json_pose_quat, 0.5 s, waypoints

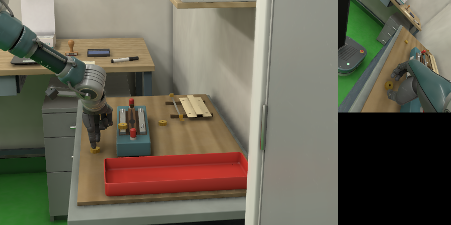R 367 -326 47, 4 0 -100, 5 100 0, 31, tips 15 25 124, 24 71 125, 6 71 125, -10 40 64, -21 39 58. Base. Camera 414 -1785 623, 10 94 -32, 99 -11 0
{"arm": {"position": [0.367, -0.326, 0.047], "rotation": [0.022, 0.023, 1.000, -0.001], "gripper": 0.031, "thumb": [0.015, 0.025, 0.124], "index": [0.024, 0.071, 0.125], "middle": [0.006, 0.071, 0.125], "ring": [-0.010, 0.040, 0.064], "little": [-0.021, 0.039, 0.058]}, "base": [0.000, 0.000, 0.000]}

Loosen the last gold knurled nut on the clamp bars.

{"arm": {"position": [0.369, -0.325, 0.054], "rotation": [0.022, 0.053, 0.998, -0.001], "gripper": 0.035, "thumb": [0.015, 0.021, 0.124], "middle": [0.006, 0.072, 0.125], "ring": [-0.010, 0.040, 0.066], "little": [-0.021, 0.040, 0.059]}}
